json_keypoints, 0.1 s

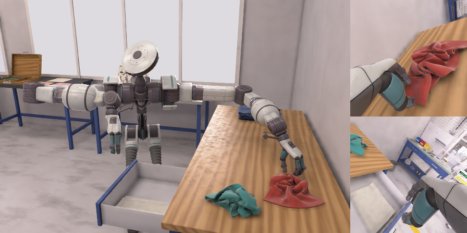R 630 -128 972, -1 0 -100, 100 -1 -1, 38, tips 21 29 153, 30 87 155, 6 87 155. L 726 772 833, 3 2 -100, -86 -51 -3, 38, tips 21 -29 153, 30 -87 155, 6 -87 155. Base. Camera 2015 14 1587, -94 11 -31, 11 99 0
{"right": {"points": [631.0, -128.2, 1092.5, 600.8, -127.7, 972.7, 659.1, -128.5, 972.2], "thumb": [21.4, 28.6, 153.4], "index": [29.7, 87.2, 154.7], "middle": [5.6, 87.2, 154.8]}, "left": {"points": [723.1, 769.9, 952.7, 701.6, 757.1, 831.8, 751.2, 786.9, 833.7], "thumb": [21.4, -28.7, 153.1], "index": [30.2, -87.0, 154.9], "middle": [5.5, -86.7, 154.7]}, "base": [0.0, 0.0, 0.000]}

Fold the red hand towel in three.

{"right": {"points": [631.0, -128.2, 1092.5, 600.6, -127.7, 972.7, 659.3, -128.5, 972.2], "thumb": [21.1, 27.8, 153.8], "index": [29.7, 87.0, 155.0], "middle": [5.3, 87.8, 155.0]}, "left": {"points": [723.0, 769.9, 949.1, 701.6, 757.1, 828.2, 751.1, 786.8, 830.1], "thumb": [21.0, -28.7, 153.6], "index": [30.0, -87.4, 155.1], "middle": [5.5, -86.9, 154.8]}}
